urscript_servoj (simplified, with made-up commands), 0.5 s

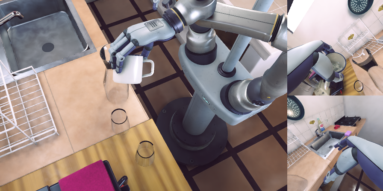R joints -45 -23 115 116 -82 -49, 312 -246 232, 67 27 -69, 31 -95 -7, 106, tips 16 -12 136, 28 115 137, 5 116 138, -18 116 134. L joints -49 13 99 -81 55 74, 515 37 315, 52 12 -85, -86 9 -51, 68, tips 17 -8 137, 26 -90 138, 6 -94 138, -15 -91 134. Camera 681 416 893, -24 -41 -88, -88 47 2
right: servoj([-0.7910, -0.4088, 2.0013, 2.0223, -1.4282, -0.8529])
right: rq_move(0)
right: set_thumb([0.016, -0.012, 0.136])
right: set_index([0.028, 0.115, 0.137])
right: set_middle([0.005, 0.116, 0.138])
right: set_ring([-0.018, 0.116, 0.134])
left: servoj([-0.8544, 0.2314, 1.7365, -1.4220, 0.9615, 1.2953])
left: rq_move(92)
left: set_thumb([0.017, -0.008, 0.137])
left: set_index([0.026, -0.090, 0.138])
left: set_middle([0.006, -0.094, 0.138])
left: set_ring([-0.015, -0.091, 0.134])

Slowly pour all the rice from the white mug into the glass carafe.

left: servoj([-0.8784, 0.3015, 1.7397, -1.5771, 1.0298, 1.3180])
left: rq_move(127)
left: set_thumb([0.018, -0.037, 0.134])
left: set_index([0.025, -0.075, 0.136])
left: set_middle([0.005, -0.084, 0.136])
left: set_ring([-0.015, -0.087, 0.134])
